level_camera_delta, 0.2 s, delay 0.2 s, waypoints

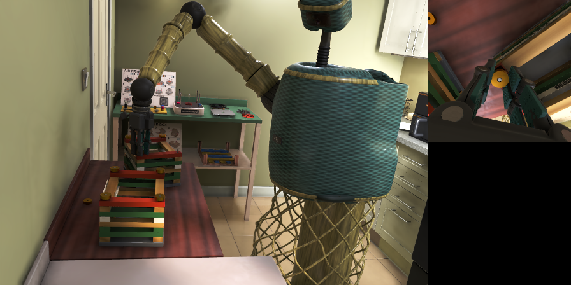R -242 464 1375, 0 100 0, 49 0 87, 25. Base. Camera 626, 2 29 96, 100 -9 0

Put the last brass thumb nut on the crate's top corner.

R500500499500496500511 B500500500
